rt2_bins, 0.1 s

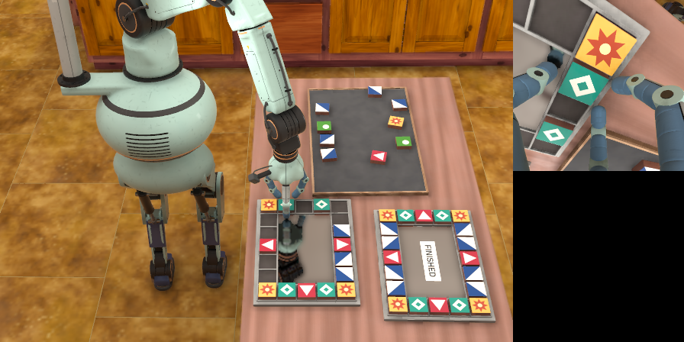R -388 -367 789, 2 0 -100, 100 -1 2, 53, tips 0 -54 147, 21 12 146, -21 12 146. Base. Camera -1670 -380 2104, 72 5 -69, 3 -100 -4

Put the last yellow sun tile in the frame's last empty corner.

0 128 128 128 128 128 128 165 128 128 128 128 128 128 128 128 128 128 128 128
